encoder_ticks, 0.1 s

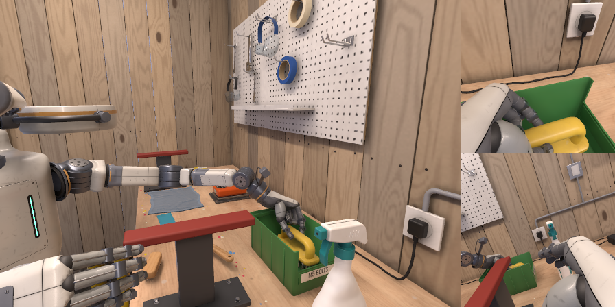R joints 37 32 -11 112 -91 61 -148, 450 -32 1127, -12 91 -41, 90 27 35, 96, tips 15 -12 123, 21 106 124, 4 106 125, -13 107 122, -28 104 102. L joints 70 57 -60 57 -112 44 -121, 639 428 976, 45 -41 -80, -67 -74 -1, 11, tips 15 -29 124, 15 -65 125, 7 -45 63, -10 -43 56, -22 -42 51. Torso joints 552. Camera 745 -219 1342, -42 88 -20, 90 43 -2
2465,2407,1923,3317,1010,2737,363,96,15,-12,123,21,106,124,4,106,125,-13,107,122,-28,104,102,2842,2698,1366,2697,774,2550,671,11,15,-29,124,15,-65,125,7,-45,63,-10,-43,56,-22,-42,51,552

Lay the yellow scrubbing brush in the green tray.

2464,2407,1923,3318,1010,2737,363,96,15,-12,123,21,106,124,4,106,125,-13,107,122,-28,104,102,2827,2695,1364,2693,773,2533,674,0,16,-41,121,17,-52,121,7,-45,64,-10,-43,56,-21,-42,51,552
